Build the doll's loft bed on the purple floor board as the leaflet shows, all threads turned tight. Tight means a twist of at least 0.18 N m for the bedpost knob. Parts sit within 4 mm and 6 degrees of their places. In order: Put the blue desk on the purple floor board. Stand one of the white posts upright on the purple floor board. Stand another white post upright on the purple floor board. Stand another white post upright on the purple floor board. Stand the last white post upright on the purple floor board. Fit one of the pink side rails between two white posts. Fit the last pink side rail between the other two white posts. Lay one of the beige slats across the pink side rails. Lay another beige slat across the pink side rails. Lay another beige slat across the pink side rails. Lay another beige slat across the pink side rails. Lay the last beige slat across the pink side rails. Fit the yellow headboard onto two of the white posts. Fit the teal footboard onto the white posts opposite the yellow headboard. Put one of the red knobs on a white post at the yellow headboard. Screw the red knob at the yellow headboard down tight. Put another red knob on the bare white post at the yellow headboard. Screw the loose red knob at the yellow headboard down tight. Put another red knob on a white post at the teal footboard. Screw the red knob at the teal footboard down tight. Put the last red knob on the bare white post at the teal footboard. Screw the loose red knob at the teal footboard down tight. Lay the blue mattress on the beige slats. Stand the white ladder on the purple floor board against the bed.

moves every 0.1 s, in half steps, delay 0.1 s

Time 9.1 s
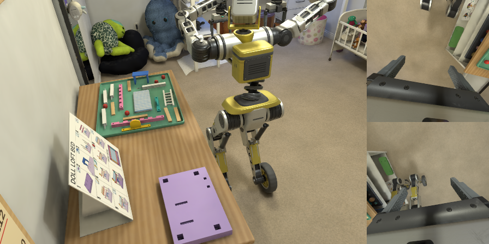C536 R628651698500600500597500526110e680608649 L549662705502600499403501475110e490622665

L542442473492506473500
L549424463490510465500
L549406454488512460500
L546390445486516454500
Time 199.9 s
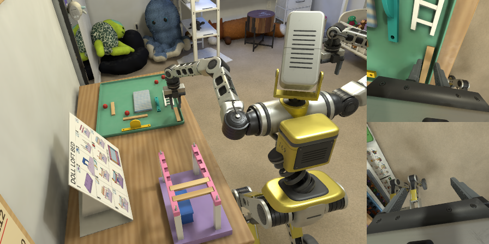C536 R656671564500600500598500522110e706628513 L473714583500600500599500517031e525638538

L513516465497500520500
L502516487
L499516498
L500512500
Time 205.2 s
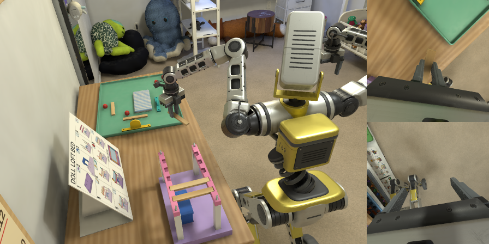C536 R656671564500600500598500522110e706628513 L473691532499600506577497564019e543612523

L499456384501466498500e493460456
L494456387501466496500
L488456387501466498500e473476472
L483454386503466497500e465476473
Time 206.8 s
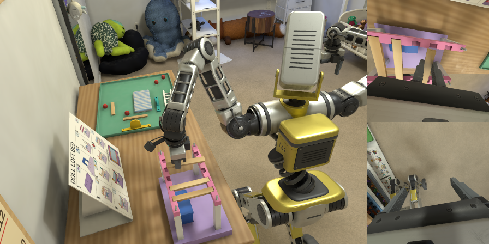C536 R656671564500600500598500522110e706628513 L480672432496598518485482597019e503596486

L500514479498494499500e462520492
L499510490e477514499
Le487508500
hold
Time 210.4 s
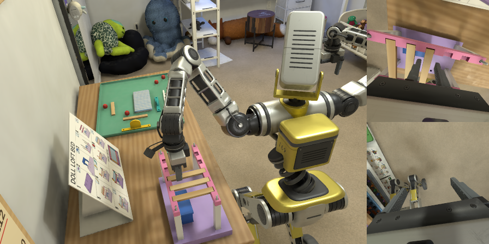C536 R656671564500600500598500522110e706628513 L480678425500600500477500597034e493604493

L439474562500536500500
L424478575500544500500
L419488580500548500500
L418502583500550500500
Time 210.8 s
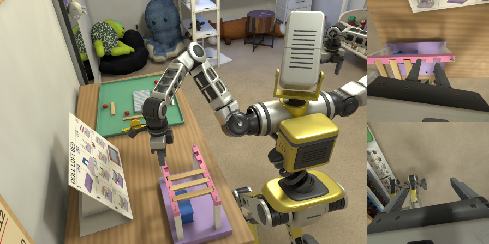C536 R656671564500600500598500522110e706628513 L465671439500600500508500600034e498605501

L425530576502546501500
L436564565502538501500
L447582553501532502500
L455580545501526502500
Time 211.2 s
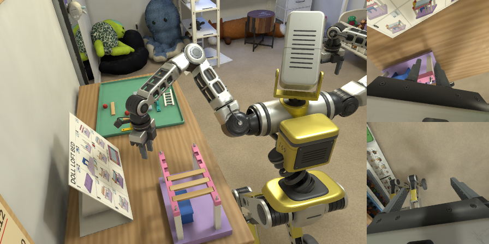C536 R656671564500600500598500522110e706628513 L450680455500600500539500592034e498608506

L465566535501520502500
L474552524500516500500
L484532515500510500500
L492514507501504502500
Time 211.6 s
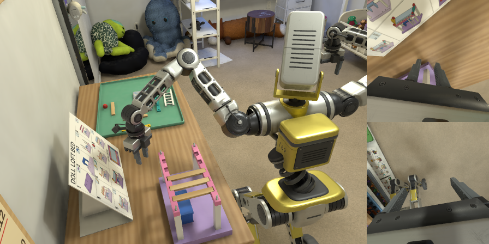C536 R656671564500600500598500522110e706628513 L443693462501600500552500585034e493613507

hold
hold
hold
B503500500
B509500500
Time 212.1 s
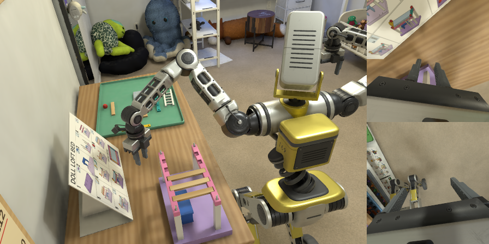C536 R656671564500600500598500522110e706628513 L442694462500600500553500585034e492613507

B518500500
L501500502 B528500500
B537500501
B544500501
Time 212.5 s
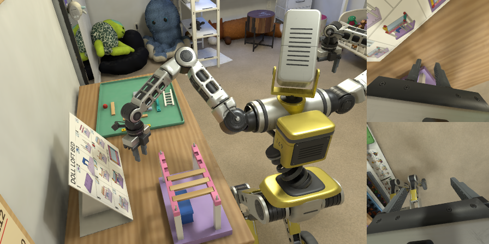C536 R655671571500600500598500522110e705628520 L440694469500600500553500585034e491613514

B551500501
B557500501
B562500501
B565500500
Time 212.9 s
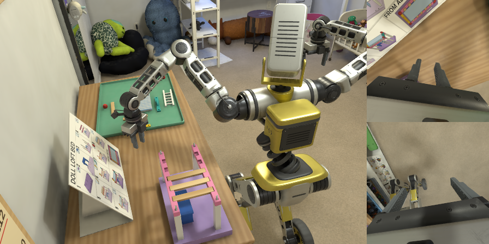C536 R650671593500600500598500522110e700628542 L436694491500600500553500585034e486613536

B567500500
B567500501
B567500501
B565500501
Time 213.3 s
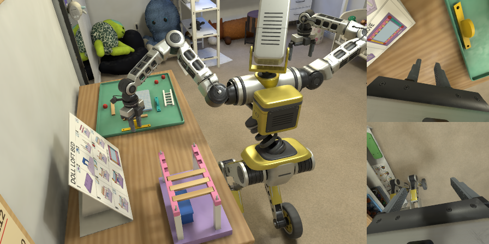C536 R643671622500600500598500522110e693628571 L429694519500600500553500585034e479613564

B561500501
B556500501
B551500501
B544500501
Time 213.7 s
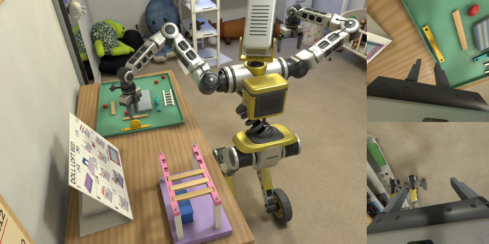C536 R637671649500600500597500522110e687628598 L423694546500600500552500585034e473613591

B536500500
B528500500
B519500500
B510500500
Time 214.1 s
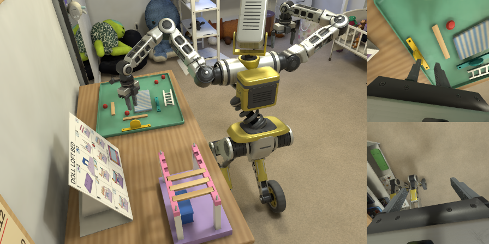C536 R633671665500600500597500523110e683628615 L419694562500600500552500585034e469613607

hold
hold
hold
hold
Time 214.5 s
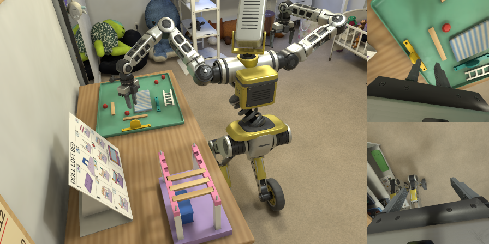C536 R632671668500600500597500523110e682628617 L419694564500600500552500585034e469613609

L497502503500502500500
L486506515500508500500
L471512529500518500500
L453520545500528500500
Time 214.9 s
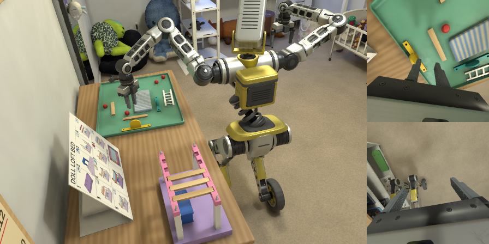C536 R632671667500600500597500523110e682628617 L418695565500600500553500585034e468614609

L440528557500536500500
L427534570500542500500
L417536581500548500500
L414536584500552500500
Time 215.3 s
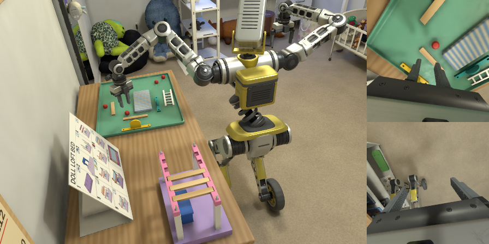C536 R632671667500600500597500523110e683628617 L407700575500600500572500570034e463619610

L415536581501550502500
L427532571501542502500
L442528557501534502500
L459526539501524502500
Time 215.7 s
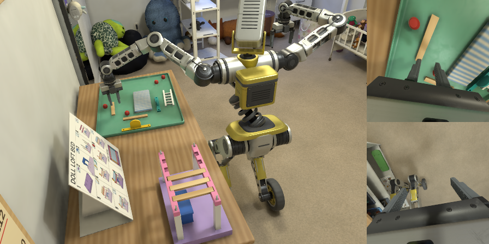C536 R632671668500600500597500523110e683628617 L387708595500600499593500536034e454631608

L476526524502516499500
L487520512
L493512504501502502500
hold
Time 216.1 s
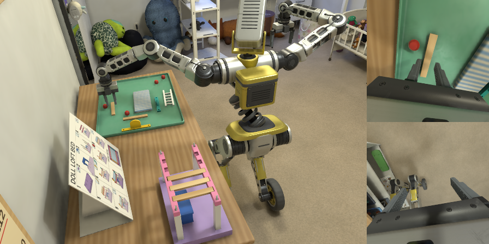C536 R632671668500600500597500523110e683628617 L380714601500600500597500523034e449638606

hold
hold
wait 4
L501500498
hold
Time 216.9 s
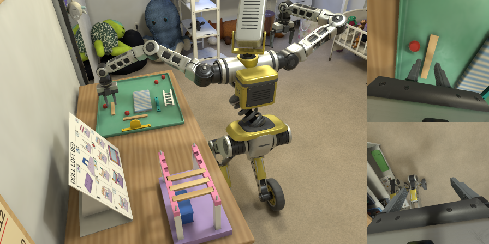C536 R632671668500600500597500523110e682628617 L380714601499600500597501523034e449639606

hold
hold
L500512500
L500524500499502498500
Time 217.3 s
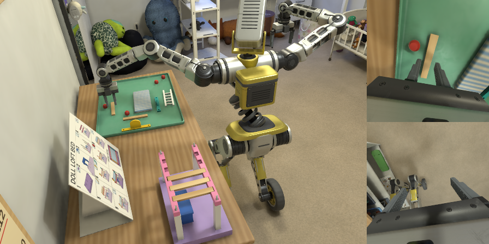C536 R632671668500600500597500523110e682628617 L380714601499600500597501523034e449638606

L500528500
L500526500
L501520502
L500512500
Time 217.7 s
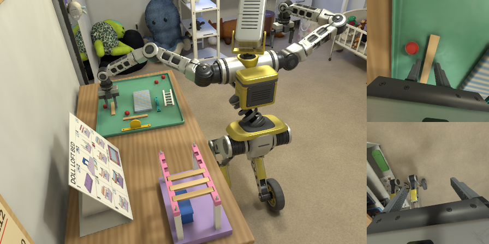C536 R632671668500600500597500523110e682628617 L380720601500600500598500522034e448642606

L500506500
hold
hold
hold
L500500500500500500466
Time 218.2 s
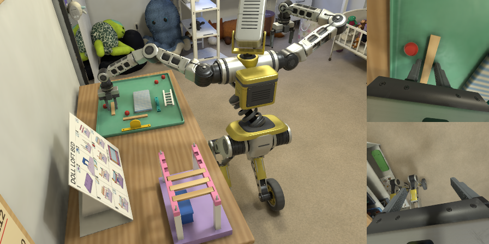C536 R632671668500600500597500523110e682628617 L380721601500600500598500522034e448643606

hold
hold
hold
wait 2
L502478499
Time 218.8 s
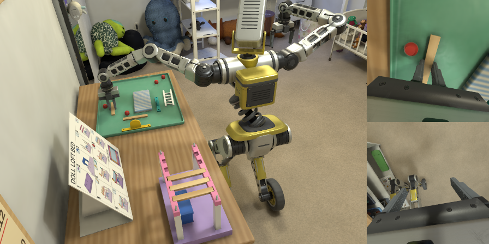C536 R632671668500600500597500523110e682628617 L380721601500600500598500522019e448643606

L503458497500496500500
L509446489502484499500
L520448477502468499500
L534458465502450499500
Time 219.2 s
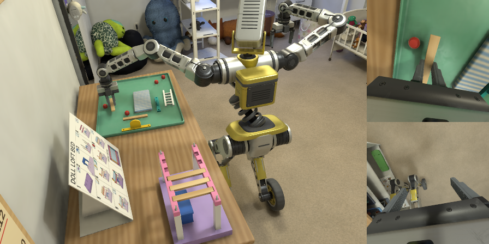C536 R632671668500600500597500523110e682628617 L382712599500600501595500531019e450638606

L541472457502436499500
L544480452502432499500
L544480452502432499500
L544478452501432498500
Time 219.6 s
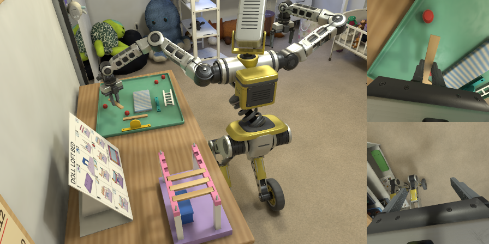C536 R632671667500600500597500523110e682628617 L391706590499600503570499571019e456629609

L544478452501432498500
L544480452501430498500
L544480452503430497500
L544478452503432497500
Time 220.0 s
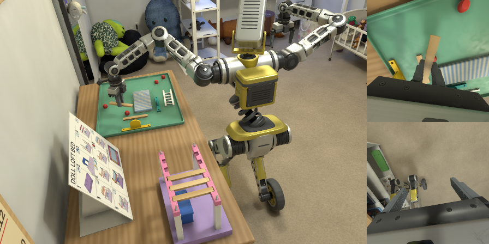C536 R632671668500600500597500523110e682628617 L401701579499600504524496597019e460624611

L544478452503432497500
L544480452503432495500
L544480452503432495500
L544480450503432495500
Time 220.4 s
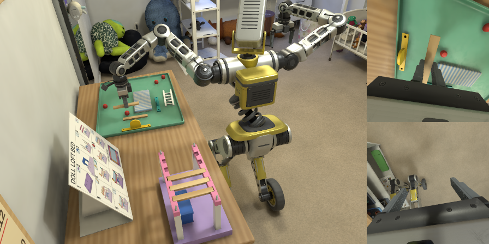C536 R632671668500600500597500523110e682628617 L411697568499600506471494596019e463622611

L544478452503432495500
L544480452503432495500
L544480452503432495500
L544480452505432494500
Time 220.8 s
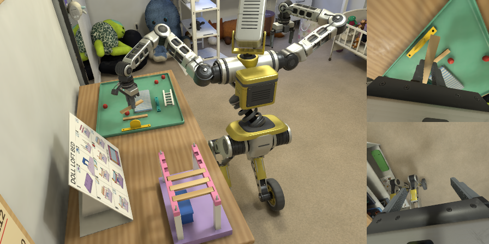C536 R632671668500600500597500523110e682628617 L420692557498600508427493568019e462621611

L544480452504432493500
L544480452504432493500
L544478452502432493500
L544480452502432493500
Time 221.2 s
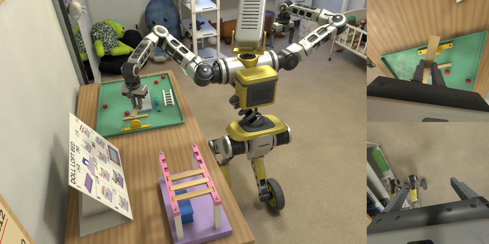C536 R632671668500600500597500523110e682628617 L430687547497599510402495521019e459622608

L544480450504432493500
L544480452504432493500
L544480452504432493500
L544478452504432493500
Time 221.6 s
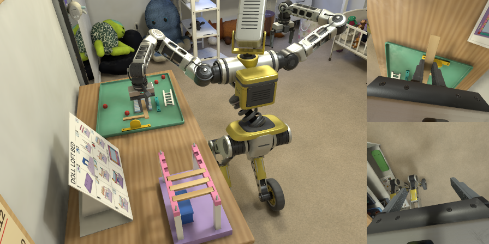C536 R632671667500600500597500523110e682628617 L440682536497599511405501469019e454624602

L544480452505432490500
L544480452505432490500
L544480452503432491500e484496446
L544478452503432491500e496480445
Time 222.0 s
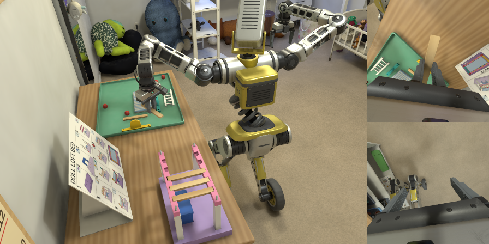C536 R632671668500600500597500523110e682628617 L450678525497599514434508425019e448626591

L544478452503432491500e501476441
L544480452505432490500e495490439
L544480452505434490500e487508435
L539482455503440491500e488514439
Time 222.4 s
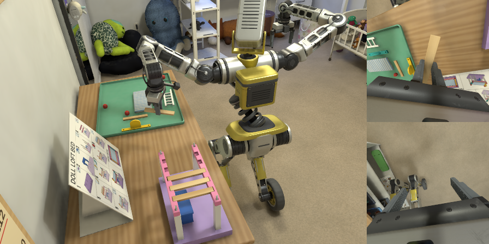C536 R632671668500600500597500523110e682628617 L460673514496599516481515403019e447622578

L533484463503448491500e500500450
L525488472502458493500e511484466
L521492479501470496500e510486476
L511496488501486498500
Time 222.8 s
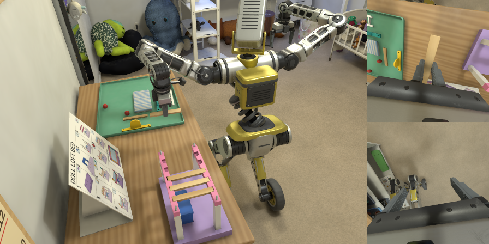C536 R632671667500600500597500523110e682628617 L467670507496598517518517403019e447622567

hold
hold
hold
B497500500
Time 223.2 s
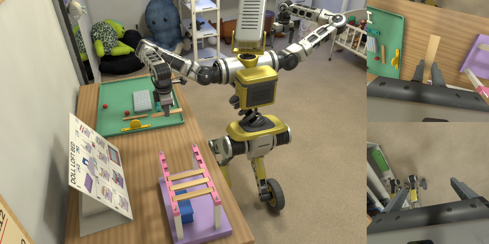C536 R632671668500600500597500523110e682628617 L468669506496598517522518404019e448622565

B488500500
L499500498500498500500 B476500500
B464500501
L499500498500500500500 B455500501
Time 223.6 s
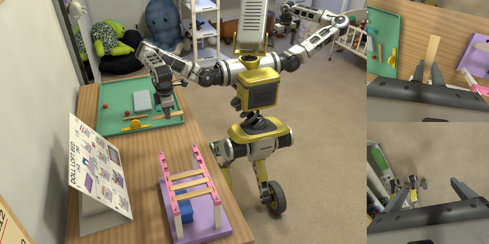C536 R634671661500600500597500523110e684628612 L469669499496598517523517404019e449622560

B447500501
B441500501
B437500501
B437500500
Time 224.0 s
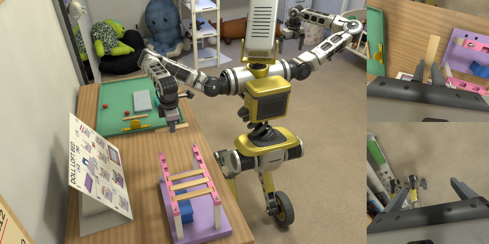C536 R639671637500600500597500523110e689628590 L475669475496599517523517404019e454622537

B439500500
B443500501
B450500501
B459500501
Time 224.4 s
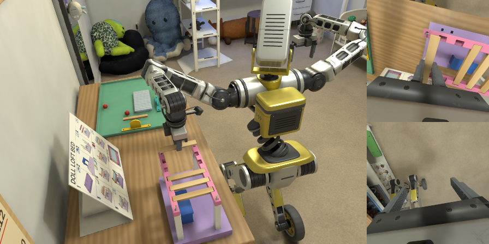C536 R645671611500600500597500523110e695628564 L481669449496598517523517404019e460622511

B469500500
L501500502 B481500500
B493500500
hold
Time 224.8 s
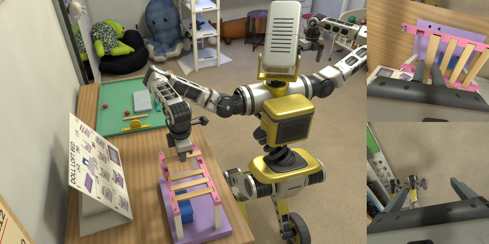C536 R648671600500600500597500523110e698628550 L484670437496598517523518404019e464622496

hold
hold
hold
hold
L501520498
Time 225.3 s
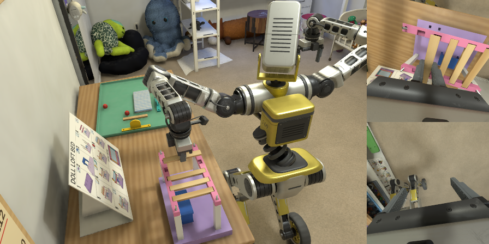C536 R647671600500600500597500523110e698628550 L484669438496599517523517404019e463622497

L503538495
L501532496
L499516498
hold
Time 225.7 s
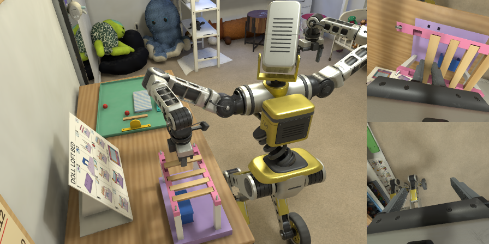C536 R647671600500600500597500523110e698628550 L484675437496598517523518404019e463624496

hold
hold
L500500500
hold
hold
L501500502
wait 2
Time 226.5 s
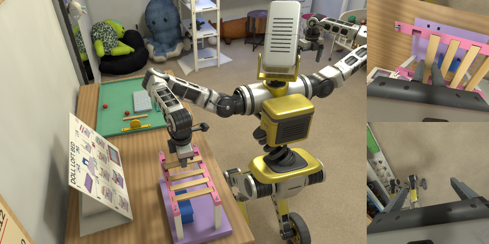C536 R647671600500600500597500523110e698628550 L484676437496598517523517404019e462624496

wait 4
L498508499
L498514499
L498512501
L500508500
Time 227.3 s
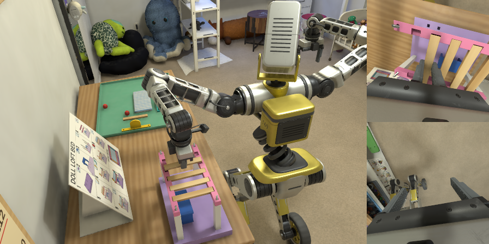C536 R647671600500600500597500523110e698628550 L484677437496598517523517404019e462624496

L501504498
L501502496
L499504498496500499500
L500506500491500497500
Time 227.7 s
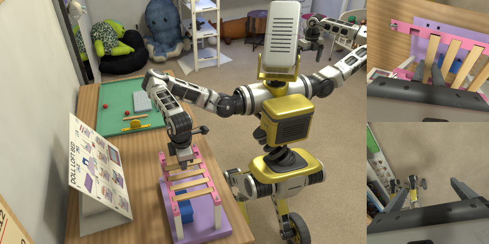C536 R647671600500600500597500523110e698628550 L484679436496598517523517404019e462625495

L501506502480500495500
L501506502473500493500
L501504502482500495500
hold
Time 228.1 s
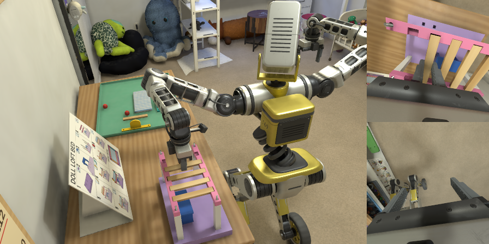C536 R647671600500600500597500523110e698628550 L484680437499600503523503403019e460627503

hold
hold
L500502500
L499506498498500501500
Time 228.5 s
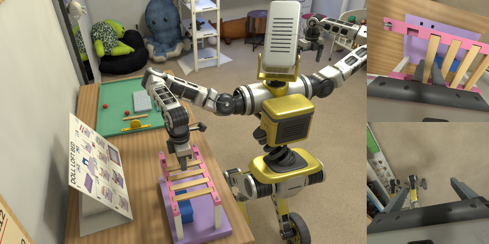C536 R647671600500600500597500523110e698628550 L484680437500600501523501403019e460628504

hold
hold
hold
L500504500500500500515
